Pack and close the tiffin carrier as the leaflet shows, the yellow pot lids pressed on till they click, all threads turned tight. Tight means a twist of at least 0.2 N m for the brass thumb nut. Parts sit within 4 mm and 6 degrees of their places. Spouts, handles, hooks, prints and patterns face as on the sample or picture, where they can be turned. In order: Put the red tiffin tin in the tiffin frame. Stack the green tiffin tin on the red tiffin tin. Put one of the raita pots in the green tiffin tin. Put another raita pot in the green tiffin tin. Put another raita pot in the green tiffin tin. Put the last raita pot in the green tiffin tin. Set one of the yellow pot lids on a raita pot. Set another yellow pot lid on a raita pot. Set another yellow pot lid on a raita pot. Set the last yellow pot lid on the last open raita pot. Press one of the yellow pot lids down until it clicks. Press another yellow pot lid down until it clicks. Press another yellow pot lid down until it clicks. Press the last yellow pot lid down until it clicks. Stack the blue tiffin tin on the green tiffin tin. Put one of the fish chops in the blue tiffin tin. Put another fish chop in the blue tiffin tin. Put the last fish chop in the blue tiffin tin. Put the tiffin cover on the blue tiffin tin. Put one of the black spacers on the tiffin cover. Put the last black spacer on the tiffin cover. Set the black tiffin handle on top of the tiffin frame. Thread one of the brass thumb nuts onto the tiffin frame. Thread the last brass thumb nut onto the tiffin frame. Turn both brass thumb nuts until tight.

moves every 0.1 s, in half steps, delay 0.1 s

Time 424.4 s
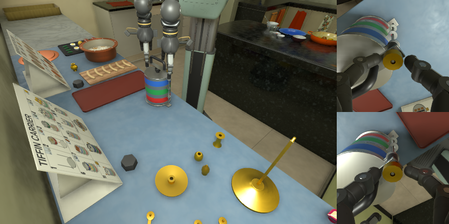C542 R477588462500600500488500599030t500475645i523596635m500523647r477598634e437482514 L505588431500600500508500400030t500525645i523403634m500477647r477403634e575492445

Rr500503497 L502500504i500495495r500496497
Rt500502500i500502498m500498500r500502498 Lt500498500i500495496m500502500r500494495
R504498503500504500500t500505500m500495500 L504498503500502500500t500495500m500505500
R504498503500508500500 L504498503500508500500m500505500
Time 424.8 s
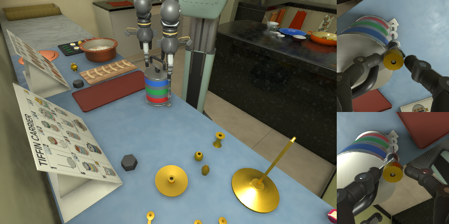C542 R477588462500600500489500599028t500476645i523602630m500522647r477599632e437482515 L505589432500600500508500400028t500523645i523400632m500478647r477399631e575493445

R504500503500518500500t500505500m500495500 L504500503500518500500t500498500m500502500
R501500502500534500500t500503499i500499501m500495498 L502500504500534500500t500497499i500499499m500505498
R501498502500562500500t500506498i500495504m500490496r500500499 L502500504500566500500t500494497i500502501m500510496r500503503
R501498502500588500500t500509496i500494505m500486494r500496503e497516495 L501498502500594500500t500491497i500506505m500514495r500507506
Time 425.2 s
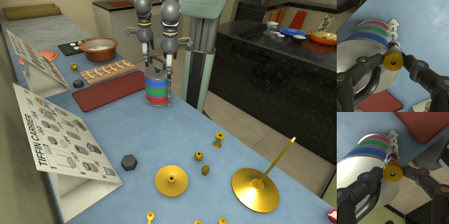C542 R477589462500600500509500600023t500479645i523602629m500519647r477599632e437483515 L505589432500600500487500401023t500522645i523399631m500481646r477398629e574492445

R501498502501600502500i500494505r500494505 L501498502501606502500t500491497i500507506m500512496r500508506
R504498503501602502500t500510497i500494505m500486495r500495504 L503498501501610502500t500490497i500506504m500513496r500507506
R502498504500602500500i500494505r500496502e496516497 L503496501501610502500i500504503r500506505e487468518
R502498504500602500500i500493505r500497502 L502496504500608500500t500491497i500504502r500507504
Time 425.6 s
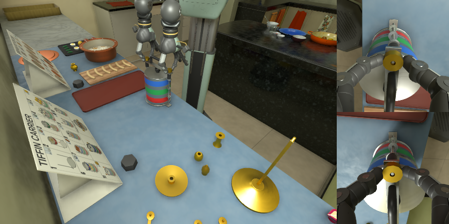C542 R477589462500600500580500560021t500479645i523594636m500518646r477591638e435487514 L505589432500600501414500449021t500520644i523409638m500482646r477406636e572484448

R502498504500604500500i500493505 L502496504498610501500i500505503
R502498504500596500500i500496503r500495503 L502498504501602502500e493490508
R502498504500558500500i500496502r500496503 L501496502501562502500i500506503m500514495r500498499
R502498504500520500500i500499501
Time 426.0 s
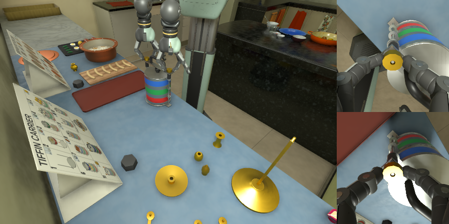C542 R477589462500600500600500502021t500480645i523589640m500518646r477588641e434490514 L505589432500600501401500512022t500520644i523413641m500481646r477416643e571480451

L502498504500504500500i500505503
Ri500498501r500502499 Li500505502
Ri500499500
R504498503500498500500t500507498i500501500m500489497 L504498503500496500500t500494498i500502501m500511496
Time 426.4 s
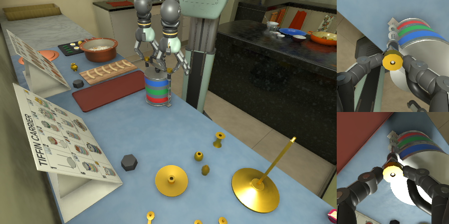C542 R477589462500600500600500498021t500480645i523586642m500519646r477587641e433491515 L505589432500600501401500516021t500520644i523419644m500481646r477411640e570480451

R504498503500484500500t500502499m500496499r500499500 L504498503498482501500t500498499i500498499m500504499r500501500
R502498504500464500500t500499500i500501500m500501500 L502498504498462501500t500501500i500497499m500499500
R502498504500434500500i500501500e511486494 L502498504500432500500
R504498503500410500500t500499500m500501500 L503498501500404500500t500501500m500499500
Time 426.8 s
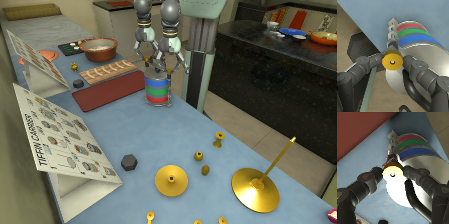C542 R477589462500600500598500518023t500479645i523589640m500520647r477583644e433490515 L505589432500600500400500495024t500521644i523418644m500480647r477415643e571481450

R504498500498402501500t500499500 L503498501500394500500t500501500
R503498501498400501500t500498500m500502500e512482496 L503498501500392500500t500503500m500498500r500495497
R502498499500398500500t500498500r500505497 L503500501500390500500
R503498501500398500500 L504500503499390498500t500502500
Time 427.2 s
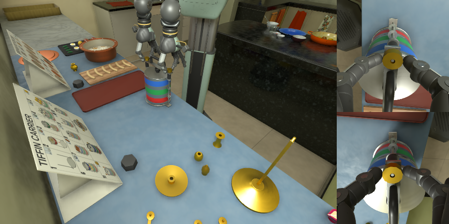C542 R477589462500600500560500580027t500477645i523587641m500521647r477581645e435486515 L504589432499600500434500425027t500523645i523418643m500478647r477416643e573488447

R504498503500400500500i500505496m500501500r500509494 L504498503499392498500i500491495m500499500r500490493
R503496501498406501500i500508494m500501500r500514491e512482496 L503498501498398501500i500487492m500499500r500492494e499510498
R501498502498442501500i500507495m500501500r500512492 L504498503498438501500t500501500i500487491r500487491
R504498503500480500500i500513490r500516488 L504496503500478500500i500490493
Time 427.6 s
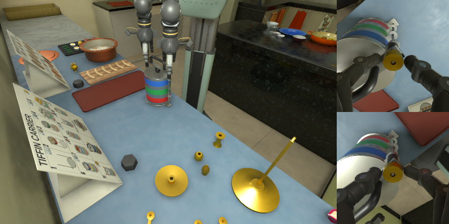C542 R477589461500600499493501600029t500475645i523589640m500522647r477588641e437482514 L505589431499600499505499400030t500524645i523409638m500477647r477410640e575493445

Rm500501500r500511492 Li500492493r500490492
R501498502 Li500494495r500496497
Rt500502500i500506494m500498500r500505495 L501500502t500499500i500495496m500502500r500494495
R501498502500504500500t500505500m500495500 L501500502500504500500t500496500m500505500
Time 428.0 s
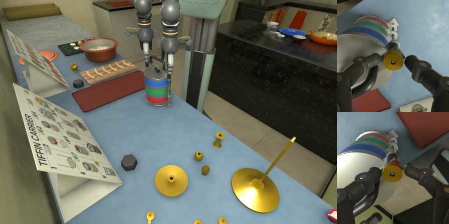C542 R477589462500600500490500599030t500475645i523599632m500523647r477599632e437482514 L505589432500600500509500400031t500525645i523400631m500477647r477403634e575493445

R501498502500508500500 L501500502500508500500m500501500
R503498501500518500500t500502500m500498500 L503498501500518500500t500496500
R503498501500532500500t500503498i500503497m500495498r500500501 L503498501500534500500t500500501m500502499
R501500502500560500500t500507497i500501499m500490496r500497503 L502498504500566500500t500497499i500501501m500507498r500501500
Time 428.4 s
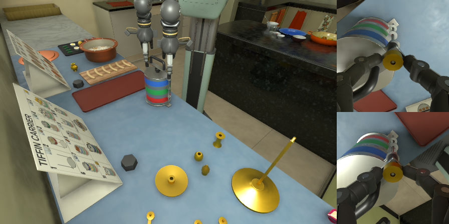C542 R477588462500600500500500600024t500478645i523598633m500520647r477602629e437482514 L505589431500600500498500400026t500522645i523397629m500478647r477398630e574492445

R501498502500582500500t500510497i500497502m500486495r500494505 L502498504500594500500t500494498i500504503m500512496r500503503e490476512
R502498504500592500500t500509497i500495504r500494505 L502498504501606502500t500491497i500507506m500515495r500507506
R504498503498594501500i500495504m500486495r500494505e499516494 L503498501501608502500r500507506
R503498501501594502500t500509497i500497502r500494505 L503498501501608502500t500491497i500506505m500514495r500508506
